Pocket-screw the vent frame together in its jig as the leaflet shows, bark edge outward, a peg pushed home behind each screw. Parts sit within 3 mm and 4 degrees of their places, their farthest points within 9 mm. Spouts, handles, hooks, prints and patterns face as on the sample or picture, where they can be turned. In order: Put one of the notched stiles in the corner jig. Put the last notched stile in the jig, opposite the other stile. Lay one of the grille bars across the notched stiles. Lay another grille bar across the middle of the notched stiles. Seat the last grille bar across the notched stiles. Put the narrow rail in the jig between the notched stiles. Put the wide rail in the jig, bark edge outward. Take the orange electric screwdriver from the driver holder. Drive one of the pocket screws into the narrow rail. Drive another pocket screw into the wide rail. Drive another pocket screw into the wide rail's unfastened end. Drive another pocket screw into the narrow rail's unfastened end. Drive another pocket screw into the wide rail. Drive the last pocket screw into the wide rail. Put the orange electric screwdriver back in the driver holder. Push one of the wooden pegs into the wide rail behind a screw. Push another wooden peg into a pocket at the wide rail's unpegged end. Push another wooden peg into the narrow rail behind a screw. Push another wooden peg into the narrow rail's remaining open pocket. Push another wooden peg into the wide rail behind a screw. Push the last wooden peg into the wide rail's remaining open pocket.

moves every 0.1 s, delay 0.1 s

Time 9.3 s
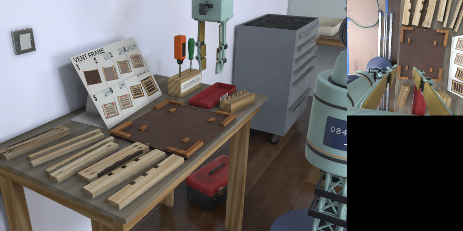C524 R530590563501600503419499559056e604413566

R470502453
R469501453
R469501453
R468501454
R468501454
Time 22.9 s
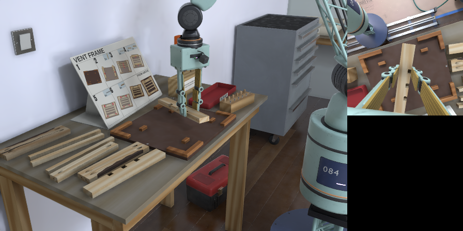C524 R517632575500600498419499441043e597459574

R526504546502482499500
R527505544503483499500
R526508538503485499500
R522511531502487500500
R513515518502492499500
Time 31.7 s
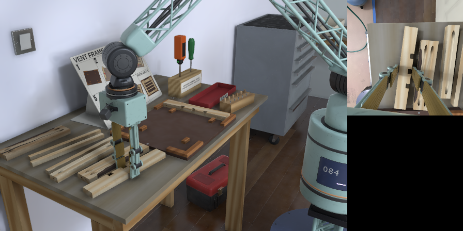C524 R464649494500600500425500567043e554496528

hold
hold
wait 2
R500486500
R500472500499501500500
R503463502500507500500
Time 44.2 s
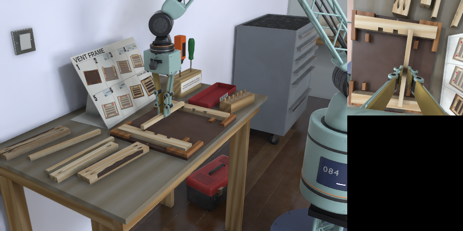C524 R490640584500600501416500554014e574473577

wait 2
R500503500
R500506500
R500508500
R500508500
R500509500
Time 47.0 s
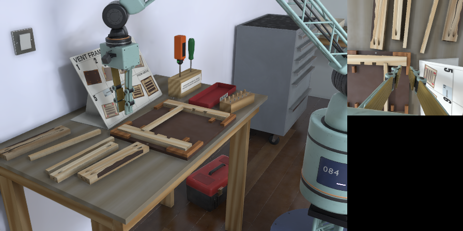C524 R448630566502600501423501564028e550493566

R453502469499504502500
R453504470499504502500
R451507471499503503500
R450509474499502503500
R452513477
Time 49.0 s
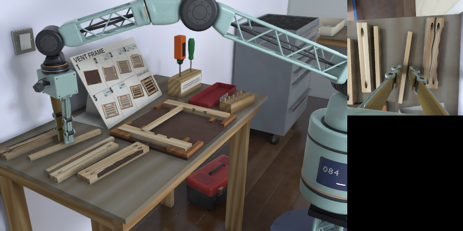C524 R404647541500600500428500570028e519540553

R500505500
hold
hold
hold
R500500500500500500472
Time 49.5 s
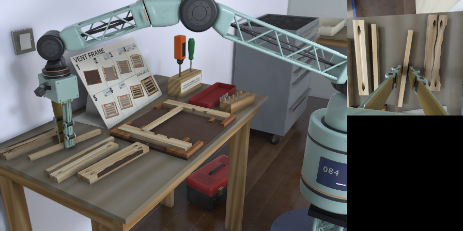C524 R404649541500600500428500570028e519541553

hold
hold
hold
hold
hold
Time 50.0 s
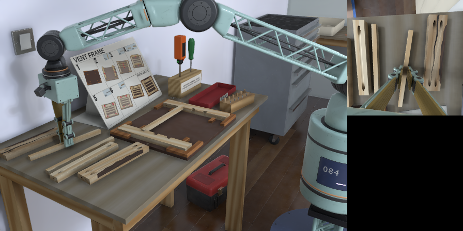C524 R404649541500600500428500570014e519541553

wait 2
R500487499
R502474499
R512465497
R523469496
R534475502500499499500
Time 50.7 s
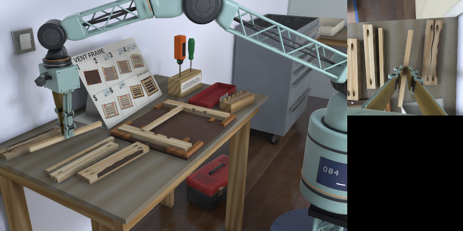C524 R409637539499600500428499570014e525529553

R541485512500498499500
R545492520500497499500
R546493524500497498500
R545494526500497498500
R546496527500497497500
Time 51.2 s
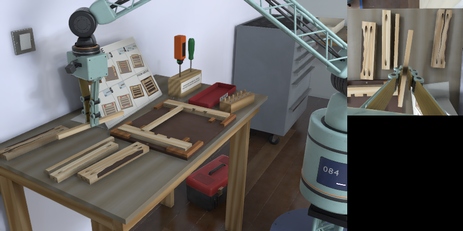C524 R432632549498600500425498566014e543501559

R546497526501497497500
R546498525501497497500
R547499524501497498500
R548499523500497498500
R548500522501497498500
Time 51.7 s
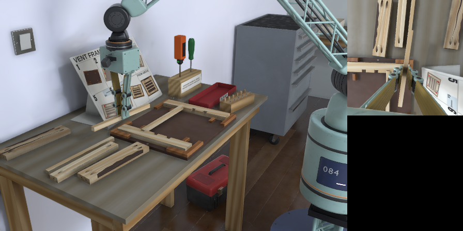C524 R458631562498600499421499561014e560483566

R548501521501497497500
R549501518501497497500
R549502517500497498500
R550504516500497498500
R550505515
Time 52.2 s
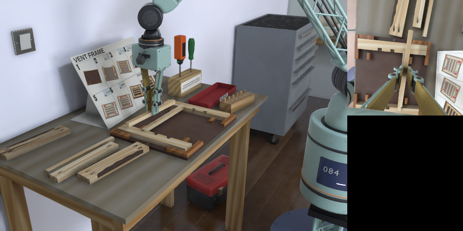C524 R485632572498600499418498557014e576471571

R545507512501498497500
R538509510
R523514506501499498500
R509516503
R501513500
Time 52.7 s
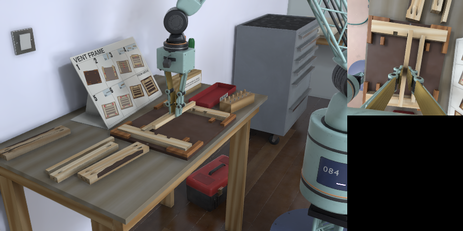C524 R502638576499600500416499555014e583467573

hold
R500501500
hold
hold
hold
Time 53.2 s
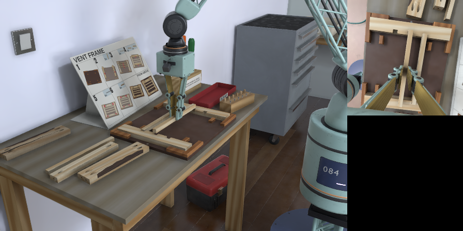C524 R502640576500600500416500555014e581468573

hold
R500503500
R500506500500499500500
R500508500
R500508500
R500509500
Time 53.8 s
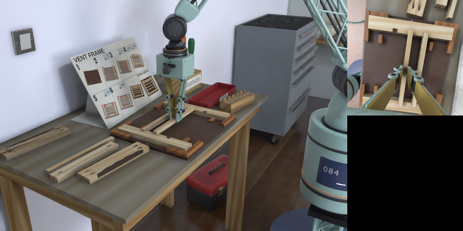C524 R502643576500600500416500554014e579469573

R500508500
R500506500
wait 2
R500503500
R500501500500500500510
R500501500500500500508
hold
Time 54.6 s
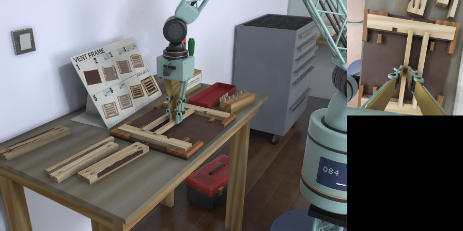C524 R502644576500600500416500554021e578469573

hold
R500497500
R500486500
R497475499
R485472492
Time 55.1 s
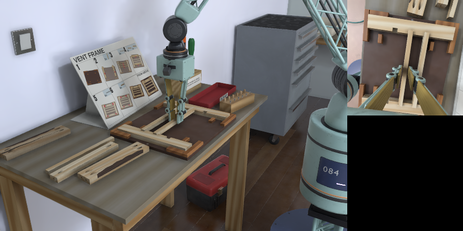C524 R502640576499600500416499554023e582467573

R469478485500501500500
R458485479
R453491475500501499500
R451495471500501500500
R452497470
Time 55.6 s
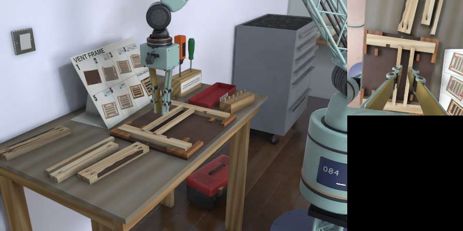C524 R483630566501600501417500555023e573473567

R454497468499501501500
R455499466
R457500464499501502500
R457500463499502502500
R456502464
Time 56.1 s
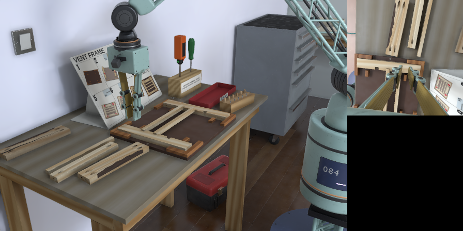C524 R459629549502600501418501557023e557486557

R455505465499501502500
R454509467499501502500
R454512469499501502500
R455516470499502502500
R458518471
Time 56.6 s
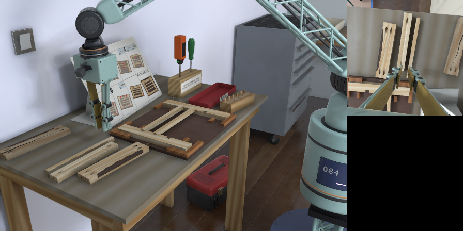C524 R434632531502600501419501559023e539507548

R467521476
R478521483
R489514491499501503500
hold
R499500500
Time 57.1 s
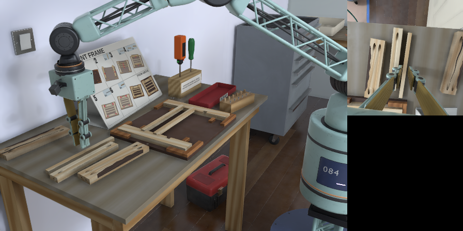C524 R422641522501600501420501560023e531520543

hold
hold
hold
hold
hold
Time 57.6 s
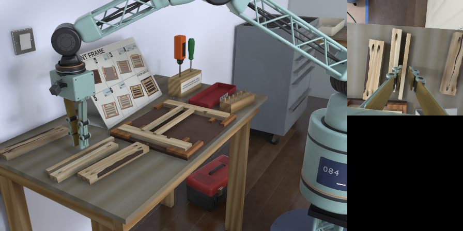C524 R422640522500600500420500560023e532519543

R501509500
R501517500
R500521500
R499517500
R500511500
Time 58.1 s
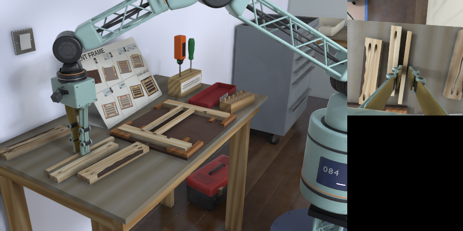C524 R422648522500600500420500560023e530522543

R500505500
R500500500500500500503
R500501500500500500477
hold
hold
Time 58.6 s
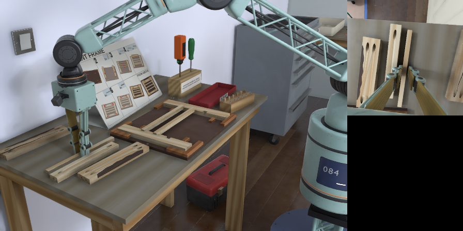C524 R422649522500600500420500560015e530522543

hold
hold
hold
R500487500
R501474500
R509464503
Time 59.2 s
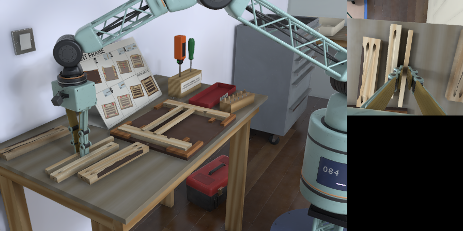C524 R422646522500600500420500560014e532520543

R519466507500499500500
R531472516
R538482525500499499500
R541491530500498498500
R543494531
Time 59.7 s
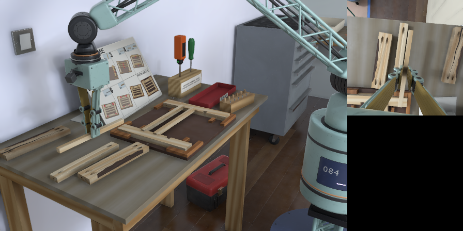C524 R436632530498600500419498559014e546498550

R543496531
R543498530501499497500
R543499529
R544500528501499498500
R545500526501499498500
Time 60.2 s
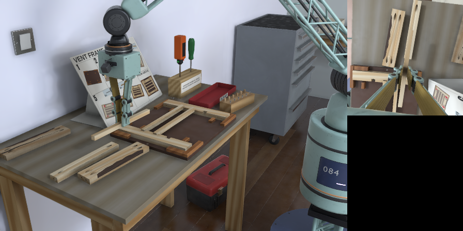C524 R460631546498600499418499557014e562482559

R545500525501499498500
R546501524
R547502522501499498500
R547503520
R548503520501499498500
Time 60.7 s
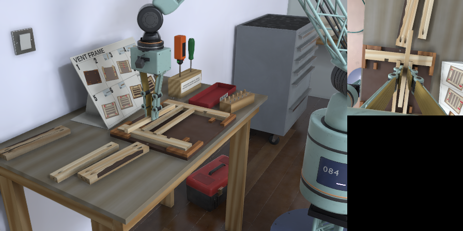C524 R488632560498600500417498556014e578469565

R549504518
R548506517501499497500
R542508514
R534510510
R520514505
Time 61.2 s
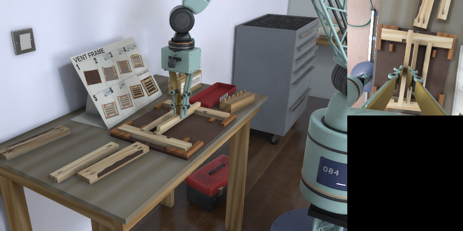C524 R510635568499600500416499555014e590462569

R507516502
R500512501
hold
R500500500
hold
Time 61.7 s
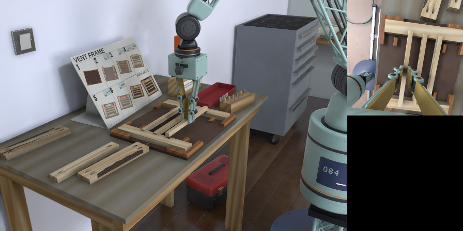C524 R513640569501600500416500555014e587464569

hold
R500500500
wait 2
R500503500499499500500
R500506500
R500508500
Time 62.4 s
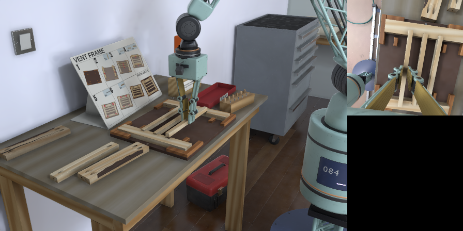C524 R513641569501600500416501554014e586464569

R500508500
R500509500500500501500
R500509499
R500506500
R500506500
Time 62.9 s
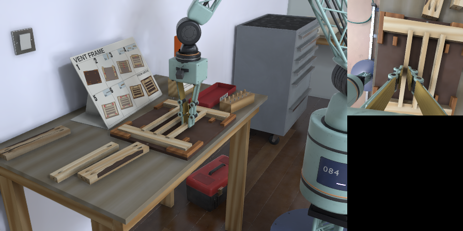C524 R513644569500600500416500554014e584465569

hold
hold
R500503500
R500501500500500500510
R500501500500500500508
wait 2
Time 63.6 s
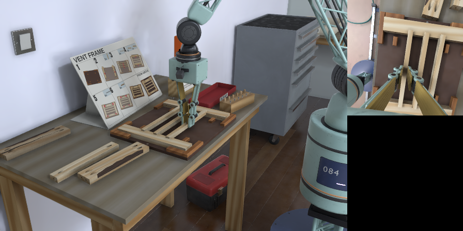C524 R513644569500600500416500554023e584465569

R500498500
R500487501
R500478503500502500540
R503483511499508500540
R504495519499514499540
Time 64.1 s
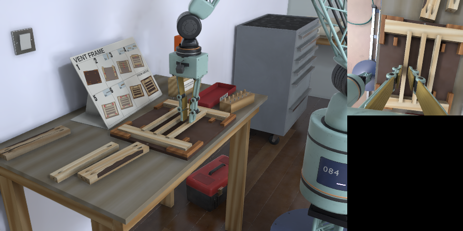C524 R514638571499600499419500558023e590463570

R506502525499517499540
R506502525499519499540
R506502526499519499540
R505502526500518499540
R505502526500518500533
